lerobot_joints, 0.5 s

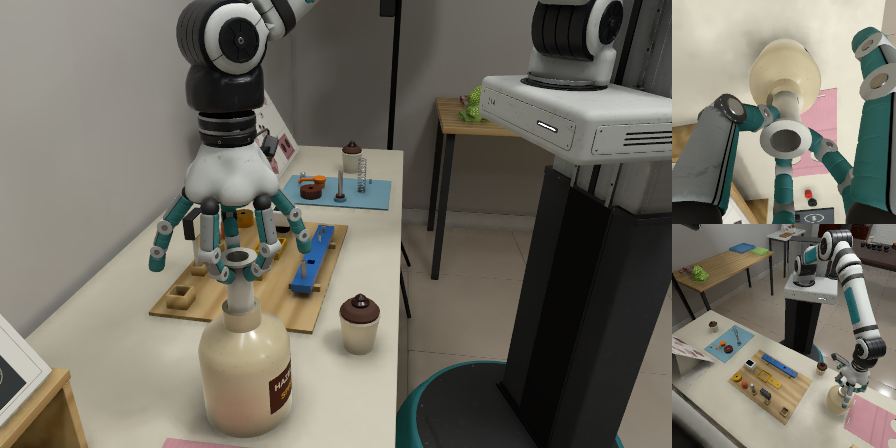R joints -26 51 73 1 55 -71, 655 299 223, 2 2 -100, -11 99 2, 27, tips 0 -21 145, 89 -29 145, 13 18 145, -13 17 145, -89 -29 145. Torso joints 766. Base. Camera 643 821 519, -18 -88 -43, -98 20 1
{"j1.pos": -26.2, "j2.pos": 50.7, "j3.pos": 72.9, "j4.pos": 1.1, "j5.pos": 54.9, "j6.pos": -70.7, "grip.pos": 17, "thumb_x.pos": 0.0, "thumb_y.pos": -20.5, "thumb_z.pos": 145.1, "index_x.pos": 89.0, "index_y.pos": -28.6, "index_z.pos": 144.7, "middle_x.pos": 13.4, "middle_y.pos": 17.8, "middle_z.pos": 144.8, "ring_x.pos": -12.9, "ring_y.pos": 17.2, "ring_z.pos": 145.1, "little_x.pos": -89.0, "little_y.pos": -28.6, "little_z.pos": 144.7, "t1.pos": 766.2, "forward.pos": 0.0, "left.pos": 0.0, "turn_left.pos": 0.0}

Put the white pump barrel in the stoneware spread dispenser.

{"j1.pos": -26.2, "j2.pos": 54.3, "j3.pos": 72.9, "j4.pos": 1.1, "j5.pos": 51.0, "j6.pos": -70.8, "grip.pos": 16, "thumb_x.pos": 0.0, "thumb_y.pos": -21.6, "thumb_z.pos": 145.2, "index_x.pos": 89.1, "index_y.pos": -28.5, "index_z.pos": 144.6, "middle_x.pos": 14.3, "middle_y.pos": 17.9, "middle_z.pos": 145.0, "ring_x.pos": -13.0, "ring_y.pos": 18.2, "ring_z.pos": 145.3, "little_x.pos": -89.1, "little_y.pos": -28.5, "little_z.pos": 144.6, "t1.pos": 766.2, "forward.pos": 0.1, "left.pos": 0.0, "turn_left.pos": 0.0}
